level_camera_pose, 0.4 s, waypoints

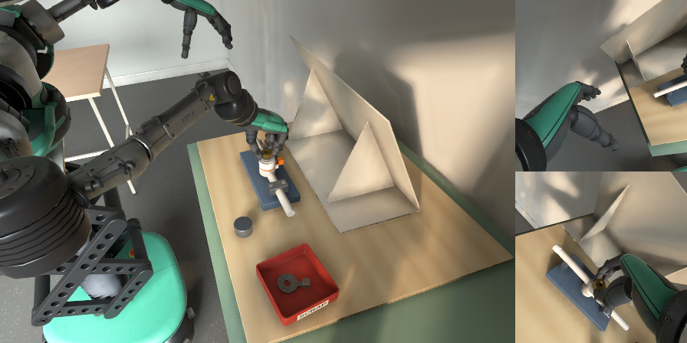R -2 436 549, -1 100 0, 84 1 55, 19, tips 14 32 124, 23 65 125, 6 66 125, -10 41 57, -21 41 52. L -139 272 766, 0 100 0, -89 0 -46, 96, tips 15 12 123, 21 -106 124, 4 -106 125, -13 -107 122, -28 -104 102. Camera 533, -3 67 74, 100 5 0
R499609387499600500584501555019t500500500i500500500m500500500r500500500l500500500 L465568441500600500411500454096t500500500i500500500m500500500r500500500l500500500

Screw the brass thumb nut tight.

R500609388499600499596501472003t502511497i499495499m500492497r499500500l500501499 L465568442
